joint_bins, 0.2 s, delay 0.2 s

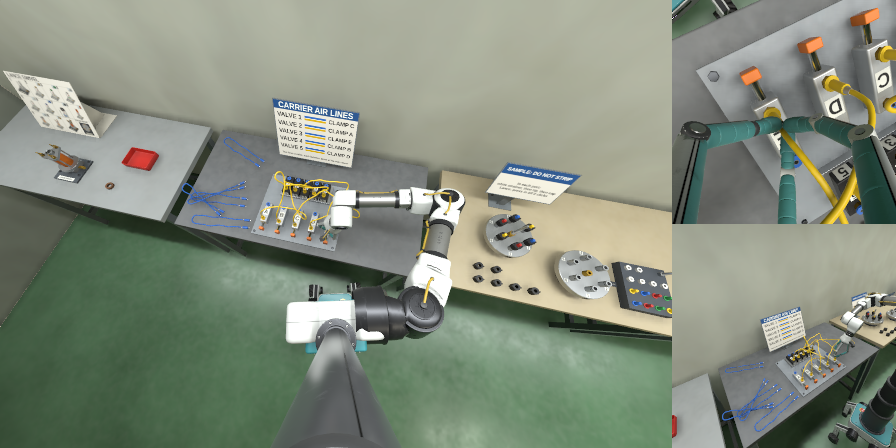R joints 76 33 -96 117 -119 70 -113, 410 25 99, 22 21 -95, 90 33 28, 2, tips 0 -9 199, 5 3 199, -3 6 199. Torso joints 499. Base. Head -2 69. Camera 33 -8 1138, 36 -1 -93, -4 -100 0

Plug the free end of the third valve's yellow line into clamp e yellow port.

128 128 128 128 128 128 128 31 128 122 129 132 130 128 124 129 128 128 128 128 128 128 128
